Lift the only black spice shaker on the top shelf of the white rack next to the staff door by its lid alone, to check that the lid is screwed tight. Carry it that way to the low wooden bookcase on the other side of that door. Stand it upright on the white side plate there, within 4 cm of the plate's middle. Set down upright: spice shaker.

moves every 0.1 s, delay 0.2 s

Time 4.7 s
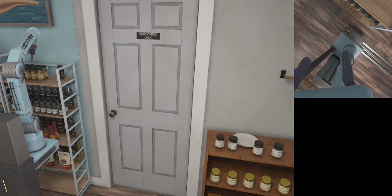C523 R292598658467593517582519554072e303594581

hold
R501500502501501500500
R503499506502503500500
R507498511504506499500
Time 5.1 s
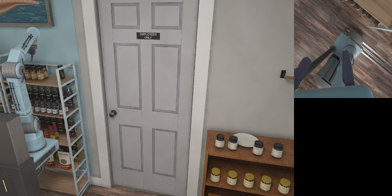C523 R292598659467593518583519553072e302594581

R510497516506509499500
R512497520508512499500
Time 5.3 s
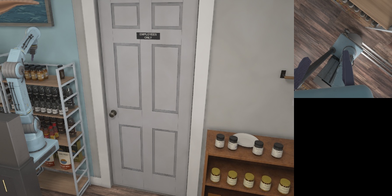C523 R293598661469593521585517551072e302594581

R514497524509513498500
R515496526510514498500
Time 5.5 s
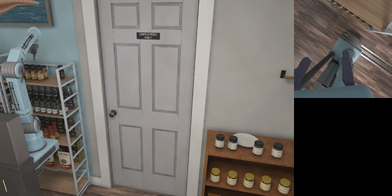C523 R296597665471591529589514544072e301594582

R516496527510514498500
R517495527510514498500
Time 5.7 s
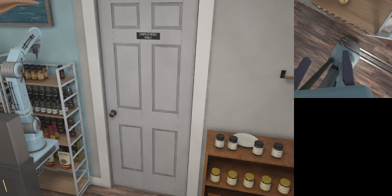C523 R300596672478589540594509533072e300594583

R517495528510514499500
R518495528510514499500
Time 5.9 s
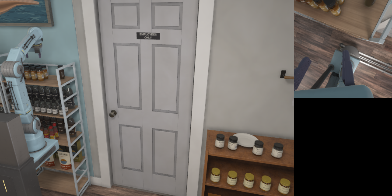C523 R304595678483586548597506523072e299594584

R519495530510514498500
R520494531510514498500
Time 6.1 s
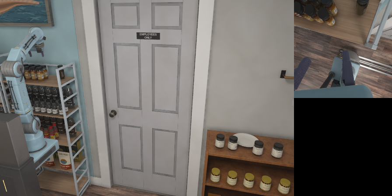C523 R308594684490582556599504513072e299593586

R521494533510514498500
R520494531510513498500
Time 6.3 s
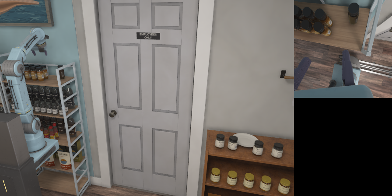C523 R312593691497578562600502503072e299593589

R519494529509512498500
R515495523507509498500
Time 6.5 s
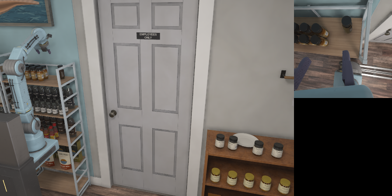C523 R315592697503575566600501495072e299593593

R510497516505506499500
R506499509503504500500
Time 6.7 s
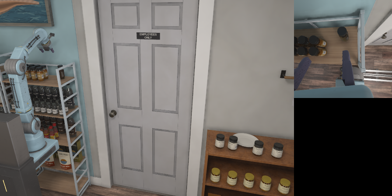C523 R319591703509571570599500487072e299593596

hold
hold
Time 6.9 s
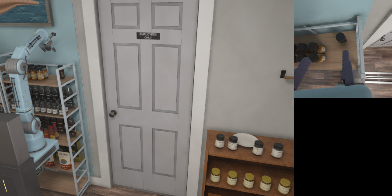C523 R320590704511569571599501484072e299593597

hold
R500506502500500499494
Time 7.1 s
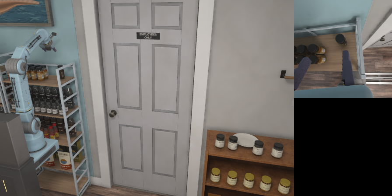C523 R320590704511569571599501484072e299593597

R501514505
R502523509
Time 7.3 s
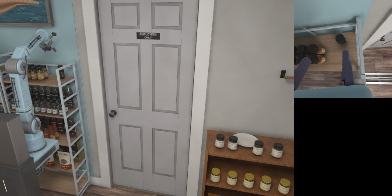C523 R320592705511569571599500484069e299593597

R503530512
R504537515
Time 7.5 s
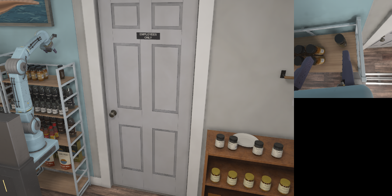C523 R321596706512569571599500484066e299593596

R504541517
R504538519499499500500
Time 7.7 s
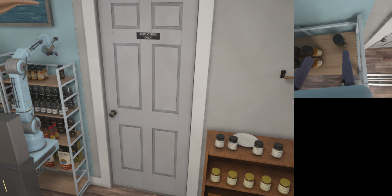C523 R321604709512569571599500484066e299593597

R503531519
R503521515500500500500
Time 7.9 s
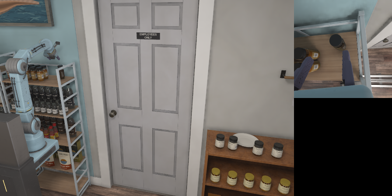C523 R322612714511570571599500485066e299593599

R502513510
R501505505
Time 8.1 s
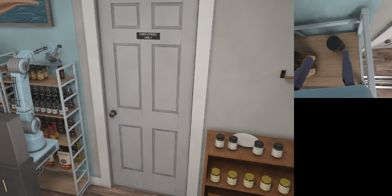C523 R323618718511570571599499485066e300593602

R500501502
hold
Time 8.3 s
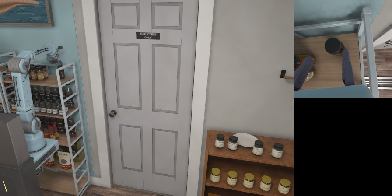C523 R323619719511570571599499485066e300593603

hold
R500505505
R501510510
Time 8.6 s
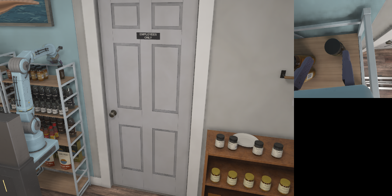C523 R323619718511570571599500485066e300593603

R502514515
R502515516
